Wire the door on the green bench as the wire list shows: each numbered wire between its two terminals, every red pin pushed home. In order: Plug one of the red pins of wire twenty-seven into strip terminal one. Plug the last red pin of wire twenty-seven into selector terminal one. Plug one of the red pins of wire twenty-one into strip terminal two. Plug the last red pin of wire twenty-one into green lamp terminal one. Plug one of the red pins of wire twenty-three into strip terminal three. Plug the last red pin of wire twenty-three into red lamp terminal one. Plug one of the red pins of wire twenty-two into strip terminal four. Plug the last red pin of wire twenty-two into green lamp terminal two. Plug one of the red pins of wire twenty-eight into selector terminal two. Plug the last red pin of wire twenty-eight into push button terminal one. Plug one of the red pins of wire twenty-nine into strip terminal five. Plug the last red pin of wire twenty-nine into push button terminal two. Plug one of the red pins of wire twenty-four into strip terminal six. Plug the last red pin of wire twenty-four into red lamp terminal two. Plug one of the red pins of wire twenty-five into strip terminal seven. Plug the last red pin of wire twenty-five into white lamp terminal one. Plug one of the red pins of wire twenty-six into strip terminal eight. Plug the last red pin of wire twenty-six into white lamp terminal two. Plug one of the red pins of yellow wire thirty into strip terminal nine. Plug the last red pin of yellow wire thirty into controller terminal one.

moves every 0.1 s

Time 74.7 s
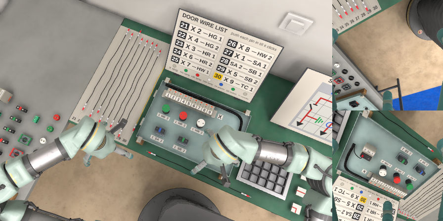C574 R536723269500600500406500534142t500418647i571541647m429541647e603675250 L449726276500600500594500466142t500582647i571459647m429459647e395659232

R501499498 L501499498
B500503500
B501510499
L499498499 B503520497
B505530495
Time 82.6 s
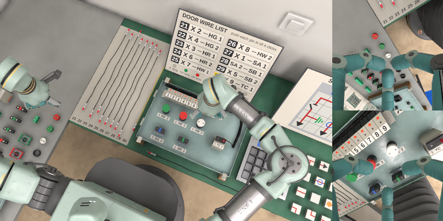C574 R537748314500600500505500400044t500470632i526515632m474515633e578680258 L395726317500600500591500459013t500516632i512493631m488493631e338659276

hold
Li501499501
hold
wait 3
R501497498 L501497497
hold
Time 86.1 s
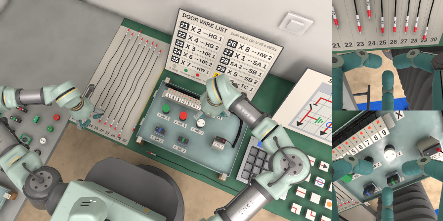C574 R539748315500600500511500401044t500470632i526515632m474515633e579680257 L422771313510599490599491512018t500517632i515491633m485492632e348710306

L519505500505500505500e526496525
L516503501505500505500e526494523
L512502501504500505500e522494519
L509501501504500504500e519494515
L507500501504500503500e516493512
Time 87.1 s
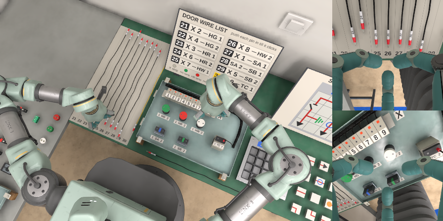C574 R539748315500600500511500401044t500470632i526515632m474515633e579680257 L430774314500600500599500511018t500517632i515491633m485492632e360706317

L504498508
L508498517
L511499522
L511499521
L507499514
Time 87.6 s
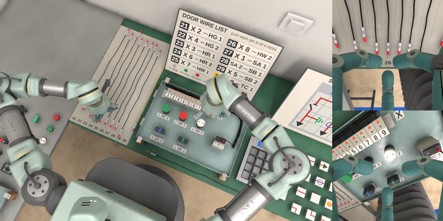C574 R539748315500600500511500401044t500470632i526515632m474515633e579681257 L433774322500600499599500511018t500517632i515491633m485492632e363706319

hold
hold
hold
hold
L503496502500492501500
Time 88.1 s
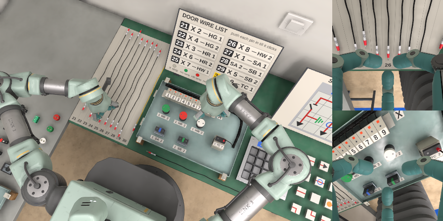C574 R539748315500600500511500401044t500470632i526515632m474515633e579680257 L434774323500600500599500511018t500517632i515491633m485492632e364706320

L506493505500484501500
L509490508500478500500
L509490508501477500500
L509490508501477500500
L509491507500477501500
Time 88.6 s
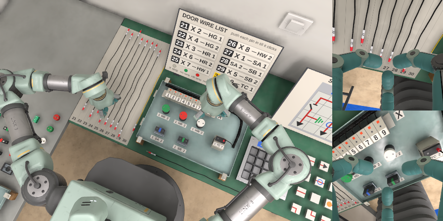C574 R539748315500600500511500401044t500470632i526515632m474515633e579680257 L437770327500600500590500543018t500517632i515491633m485492632e367706322

L509491508500477500500
L509491508500477500500
L509491509500477500500
L509491508500477500500
L509492508500477500500
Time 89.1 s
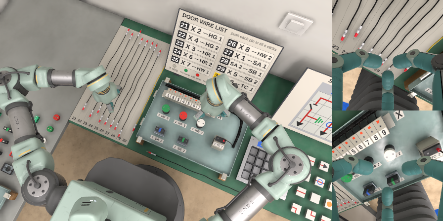C574 R539748315500600500511500401044t500470632i526515632m474515633e579680257 L441767331500600499570500572018t500517632i515491633m485492632e371706324

L509493508501477500500
L508494508500477501500
L508495508500477500500
L508497508500477500500
L508499509501477500500
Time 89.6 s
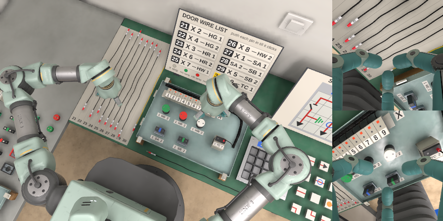C574 R539748315500600500511500401044t500470632i526515632m474515633e579680257 L445765335500600499540501592018t500517632i515491633m485492632e375707325

L508501509501477500500
L507504509500477500500
L506509509500477500500
L506512509500477500500
L506514509500477501500
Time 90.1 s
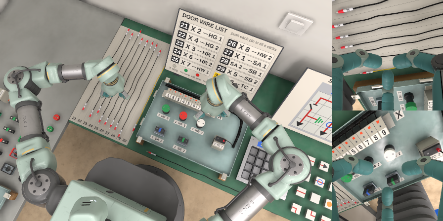C574 R539748315500600500511500401044t500470632i526515632m474515633e579680257 L448769340500600499505501600018t500517632i515491633m485492632e378711327

L506514508500479500500
L504510505500485500500
hold
hold
L500498499
hold
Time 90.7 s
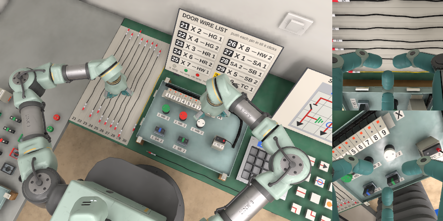C574 R539748315500600500511500401044t500470632i526515632m474515633e579680257 L449772342500600499488501599018t500517632i515491633m485492632e380715327

L500499499501501500500
L501503499500508500500
L501508499500515500500
L501511499500521500500
L501511500501522500500
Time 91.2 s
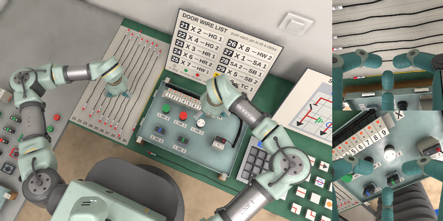C574 R539748315500600500511500401044t500470632i526515632m474515633e579680257 L449775342500600499506501600018t500517632i515491633m485492632e381715327

L501511500501523500500
L501511500500522500500
L501512500500522500500
L501512499500522500500
L501512499500523500500
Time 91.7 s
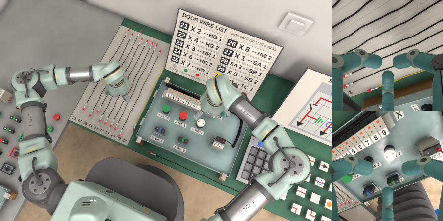C574 R539748315500600500511500401044t500470632i526515632m474515633e579680257 L450781343499600500540500592018t500517632i515491633m485492632e382716327

L501511499500522500500
L501511500500522500500
L501511500501522500500
L501512500501522500500
L502512500500522500500
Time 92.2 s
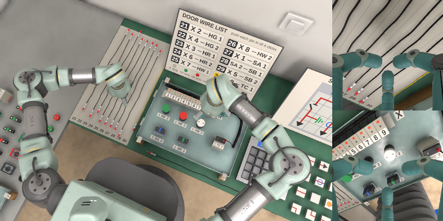C574 R539748315500600500511500401044t500470632i526515632m474515633e579680257 L450786343499600500566500575018t500517632i515491633m485492632e383717327

L502513500500522500500
L501515500500520499500
L500516499500516499500
L500516499500510500500
L500515498500505500500
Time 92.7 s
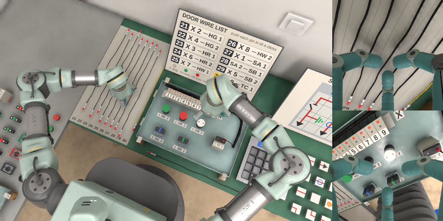C574 R539748315500600500511500401044t500470632i526515632m474515633e579680257 L451794343500600500585500553018t500517632i515491633m485492632e384719327

L500514499
L500509499
hold
hold
Lt500496500i497502500m503501500
Li496502500m504502500
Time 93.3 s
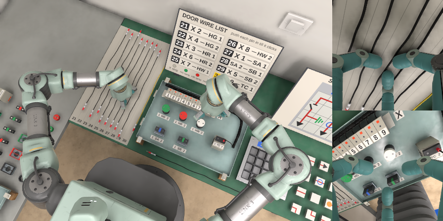C574 R539748314500600500511500401044t500470632i526515632m474515633e579680257 L451797343500600500585500553017t500516632i514492632m485492632e384721327

Lt500496500i496502500
Lt500496501i496502501m504502501
Li496502501m504502501
Lt500496500i496502500
Lt500495500i496503500m504503500
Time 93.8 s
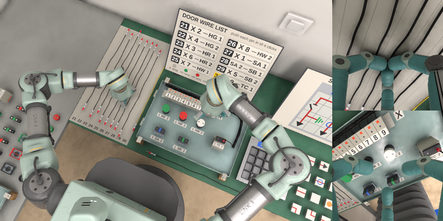C574 R539748314500600500511500401044t500470632i526515632m474515633e579680257 L451797343500600500585500553003t500509632i508495633m492495633e384721327

Lt500495500i496503500m504503500
Lt500495500i496503500m504502500
Lt500499500i495503500m505503500
Lt500500499i495504499m501501499
Lt500497498i497503497m504502497
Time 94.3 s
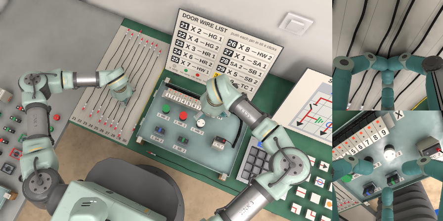C574 R539748314500600500511500401044t500470632i526515632m474515633e579680257 L451797343500600500585500553000t500508634i506497634m493497634e384721327

Lt500494496i494503495m506503495
Lm507503495
L500500499i494504495
L499492499
L499482499
L500471500500502500500
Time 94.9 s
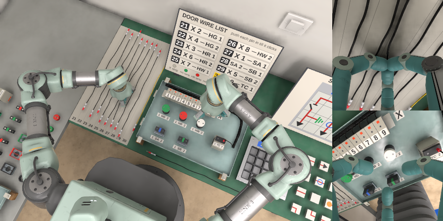C574 R539748315500600500511500401044t500470632i526515632m474515633e579681257 L451794344500600500585500553000t500506633i506496634m493496634e384720327

L502464501500505500500
L503456502500509500500
L503450504501511500500
L503445505500513500500
L503444505500513500500
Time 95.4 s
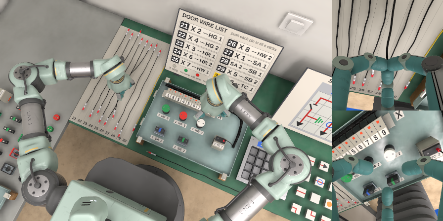C574 R539748315500600500511500401044t500470632i526515632m474515633e579680257 L452774346500600500592500539000t500506633i506496634m493496634e383708329

L504445505500513500500
L504450504500512500500
L503459503500510501500
L502469502500507501500
L501481501
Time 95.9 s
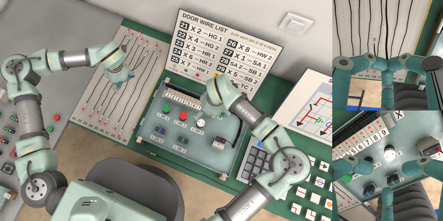C574 R539748315500600500511500401044t500470632i526515632m474515633e579680257 L453755348500600501597500525000t500506633i506496634m493496634e385695329

hold
hold
hold
hold
hold
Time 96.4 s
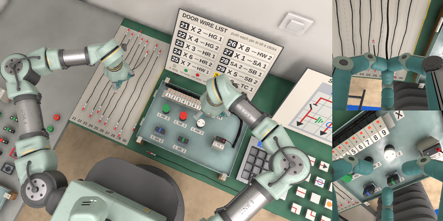C574 R539748315500600500511500401044t500470632i526515632m474515633e579680257 L453754348500600500597500524000t500506633i506496634m493496634e385694329

hold
hold
hold
L500487499499501496500
L501473499497501493500
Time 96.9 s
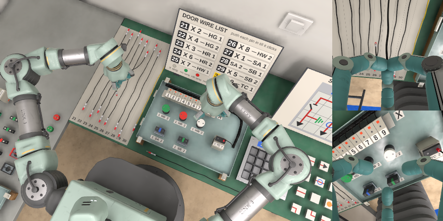C574 R539748315500600500511500401044t500470632i526515632m474515633e579680257 L453752348502600500597498524000t500506633i506496634m493496634e385694329

L502456500495501488500
L502446499494500486500
L502439500493500484500
L502436499493501483500
L503435499493501482500
